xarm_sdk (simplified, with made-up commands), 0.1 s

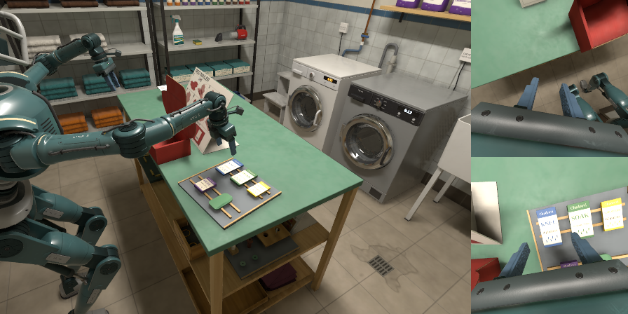R 673 -312 130, 26 3 -96, 12 -99 0, 77. L 425 287 219, 24 -15 -96, -58 -81 -2, 40. Base. Camera 190 -1054 697, 48 67 -57, 83 -56 4
right.set_servo_cartesian([672.9, -312.0, 130.1, -179.9, -15.5, 6.9])
right.set_gripper_position(595)
left.set_servo_cartesian([425.1, 287.3, 219.4, -178.8, -16.4, -35.8])
left.set_gripper_position(309)
base.move(0.0, 0.0, 0.0)

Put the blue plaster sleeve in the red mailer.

right.set_servo_cartesian([683.6, -310.4, 91.2, -179.9, -15.3, 6.8])
left.set_servo_cartesian([425.7, 287.1, 219.1, -178.8, -16.4, -35.7])
